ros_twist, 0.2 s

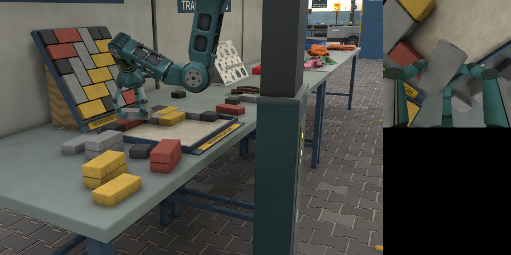R 400 -47 90, 0 0 -100, -22 97 0, 63, tips 0 -52 152, 29 17 150, -29 17 150. Base. Camera -264 1046 414, 36 -89 -29, -93 -37 -2

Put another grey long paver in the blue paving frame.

twist: {linear: {x: -0.048, y: -0.086, z: -0.004}, angular: {x: 0.01, y: 0.00, z: -0.72}}
gripper: {position: 0.048}
thumb: {thumb_x: 0.000, thumb_y: 0.000, thumb_z: 0.000}
index: {index_x: 0.000, index_y: 0.000, index_z: 0.000}
middle: {middle_x: 0.000, middle_y: 0.000, middle_z: 0.000}
cmd_vel: {linear: {x: 0.000, y: 0.000}, angular: {z: 0.00}}
